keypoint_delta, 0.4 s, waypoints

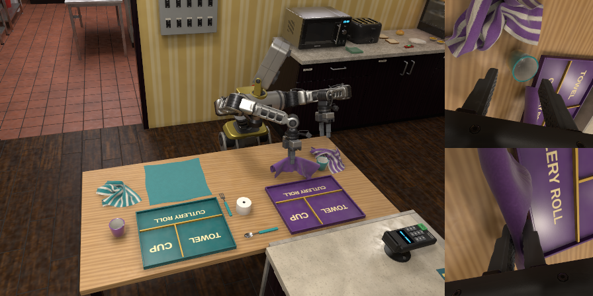R 392 1060 1379, 8 96 -27, 29 -28 -92, 11. L 595 1008 1556, 13 91 -41, 26 -42 -87, 52. Base. Camera 1178, 2 58 81, 100 -4 0

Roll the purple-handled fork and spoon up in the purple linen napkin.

R499525513519480439514469452 L500500500 B500500500
